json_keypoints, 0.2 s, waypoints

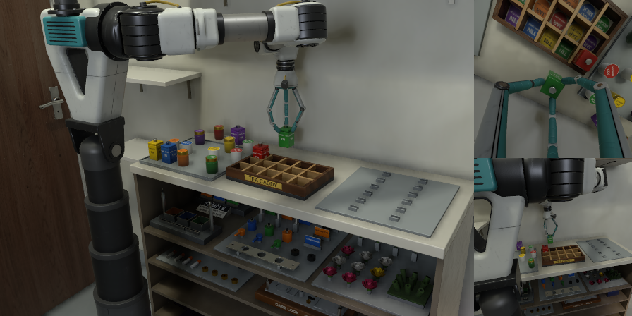R 598 -259 124, 0 0 -100, 6 100 0, 43, tips 0 -26 199, 25 13 199, -26 14 199. Base. Camera -754 -974 604, 77 53 -36, 55 -83 -4
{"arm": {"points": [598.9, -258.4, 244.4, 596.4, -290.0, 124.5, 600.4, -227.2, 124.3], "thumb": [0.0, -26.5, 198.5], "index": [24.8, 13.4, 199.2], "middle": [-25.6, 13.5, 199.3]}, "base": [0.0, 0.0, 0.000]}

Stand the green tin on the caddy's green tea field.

{"arm": {"points": [563.2, -259.4, 278.2, 560.6, -283.5, 158.2, 564.1, -235.5, 158.2], "thumb": [0.0, -21.4, 197.5], "index": [14.1, 8.8, 197.0], "middle": [-15.0, 9.0, 197.2]}, "base": [0.0, 0.1, 0.000]}
